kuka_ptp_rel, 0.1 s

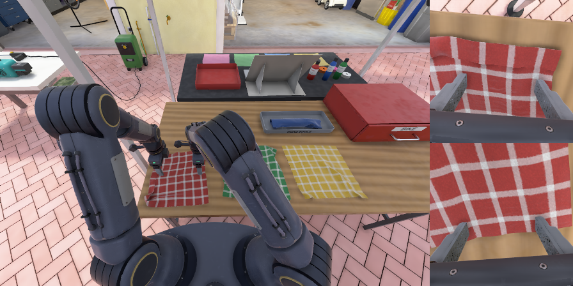R joints -55 64 -33 87 18 48 -68, 450 70 25, 0 0 -100, 100 0 0, 90. L joints -18 39 -31 107 -3 35 86, 444 251 27, 0 1 -100, 100 1 0, 91. Torso joints 465. Base. Head 0 52. Camera 49 1 693, 62 0 -78, 0 -100 0

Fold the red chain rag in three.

R: PTP_REL {A1 0.06, A2 0.36, A3 0.20, A4 0.07, A5 0.08, A6 -0.45, A7 0.07}
L: PTP_REL {A1 0.16, A2 0.51, A3 0.15, A4 -0.03, A5 0.17, A6 -0.47, A7 0.00}
